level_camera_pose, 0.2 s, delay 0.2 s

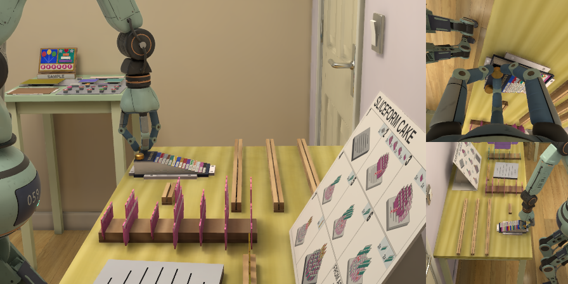R -182 405 1401, 1 100 0, 97 -1 -23, 16, tips 0 -15 145, 14 7 145, -14 9 146. Base. Camera 463, -1 27 96, 100 2 0
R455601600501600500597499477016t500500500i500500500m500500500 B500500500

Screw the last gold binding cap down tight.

R455601600501600500547500412001t500507497i491497496m509493495
